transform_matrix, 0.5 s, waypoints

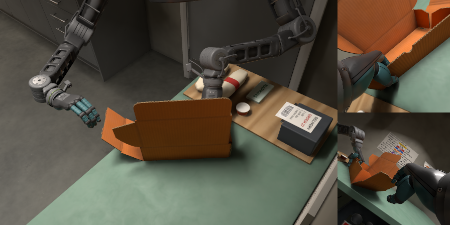R 504 -353 921, 49 56 -66, 38 55 75, 40, tips 15 19 125, 21 74 125, 4 74 125, -13 75 122. L 480 16 837, -5 0 -100, -98 18 5, 0, tips 16 -37 124, 21 -49 125, 5 -48 123, -13 -47 122. Base. Camera 1120 -81 1608, -67 -3 -74, 5 100 -8
right matrix: -0.784 0.375 0.495 0.504 0.618 0.548 0.564 -0.353 -0.059 0.748 -0.661 0.921; gripper: 0.040; thumb: 0.015 0.019 0.125; index: 0.021 0.074 0.125; middle: 0.004 0.074 0.125; ring: -0.013 0.075 0.122
left matrix: -0.182 -0.982 -0.049 0.480 -0.983 0.183 -0.001 0.016 0.010 0.048 -0.999 0.837; gripper: 0.000; thumb: 0.016 -0.037 0.124; index: 0.021 -0.049 0.125; middle: 0.005 -0.048 0.123; ring: -0.013 -0.047 0.122
base: 0.000 0.000 0.000

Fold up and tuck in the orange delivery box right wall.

right matrix: -0.862 0.289 0.416 0.508 0.503 0.585 0.636 -0.300 -0.059 0.758 -0.650 0.909; gripper: 0.039; index: 0.021 0.074 0.126; middle: 0.004 0.074 0.126
left matrix: -0.184 -0.981 -0.058 0.477 -0.983 0.184 0.009 0.017 0.002 0.059 -0.998 0.827; thumb: 0.020 -0.072 0.106; index: 0.019 -0.028 0.114; middle: 0.004 -0.043 0.120; ring: -0.013 -0.047 0.121
